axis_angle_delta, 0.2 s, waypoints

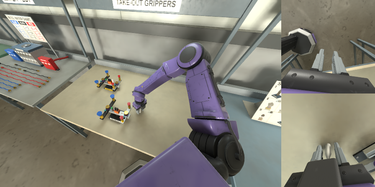R 461 -229 25, 0 -1 -100, -18 98 -1, 37. L 350 429 221, 0 0 -100, 96 27 0, 26. Base. Head -30 48. Camera 118 -39 669, 58 -33 -75, -50 -87 0

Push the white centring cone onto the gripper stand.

right position: 0.0 0.0 0.3; gripper: 0.0
left position: -0.1 0.0 0.0; rotation: -0.09 -0.15 0.98 0.5
base: 0.0 0.0 0.0
